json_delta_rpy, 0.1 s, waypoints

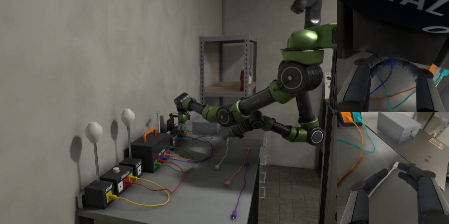R 407 -232 55, 49 -75 -45, -66 -65 37, 21, tips 0 -19 145, 12 19 147, -12 19 146. L 688 -189 46, 12 2 -99, 14 -99 -1, 9, tips 0 14 144, 12 -12 146, -12 -13 145. Base. Camera 148 1360 526, 36 -91 -20, -93 -36 -4

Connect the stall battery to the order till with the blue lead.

{"right": {"position": {"x": 2.7, "y": -1.1, "z": 2.0}, "rotation": {"roll": 0.1, "pitch": 0.1, "yaw": -1.0}, "grip": 0.16, "thumb": {"thumb_x": 0.0, "thumb_y": 0.1, "thumb_z": -0.5}, "index": {"index_x": 0.0, "index_y": 0.1, "index_z": -0.1}, "middle": {"middle_x": 0.0, "middle_y": 0.1, "middle_z": 0.0}}, "left": {"position": {"x": -0.1, "y": 0.0, "z": 0.0}, "rotation": {"roll": -0.3, "pitch": -1.1, "yaw": -0.1}, "grip": 0.00, "thumb": {"thumb_x": 0.0, "thumb_y": -4.5, "thumb_z": -2.0}, "index": {"index_x": 0.0, "index_y": 3.5, "index_z": -1.5}, "middle": {"middle_x": 0.0, "middle_y": 3.4, "middle_z": -1.5}}, "base": {"forward": -0.6, "left": 0.5, "turn_left": 0.0}}
